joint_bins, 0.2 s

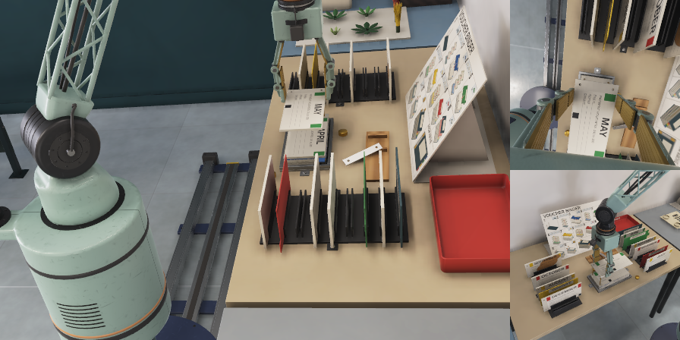R joints 51 26 118 -1 36 -51, 428 -494 129, -1 0 -100, 1 -100 0, 104. Torso joints 12. Camera -1107 -678 942, 81 19 -56, 13 -98 -13

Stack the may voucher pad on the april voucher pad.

128 130 129 129 125 126 133 128
